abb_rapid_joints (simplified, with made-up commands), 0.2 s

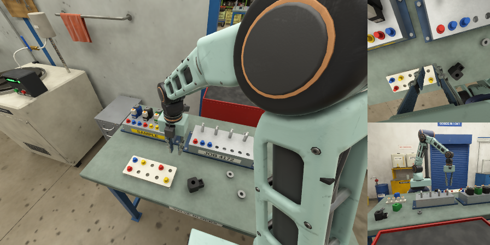R joints -38 20 6 111 -3 51 46, 350 300 123, -1 -1 -100, 0 -100 1, 28. Torso joints 399. Base. Head 17 44. Camera -1 159 640, 69 21 -69, 29 -96 0
MoveAbsJ [-38.3,19.6,5.9,110.5,-2.6,50.7,45.6], v10, fine, tool0;
g_MoveTo 27.6;
Set_torso [399.0];
Set_base [0.0,0.0,0.0];
Set_head [16.7,43.7];

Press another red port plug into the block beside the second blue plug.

MoveAbsJ [-42.8,21.5,7.2,109.8,-3.1,49.5,51.5], v300, fine, tool0;
Set_base [-0.1,0.0,0.0];
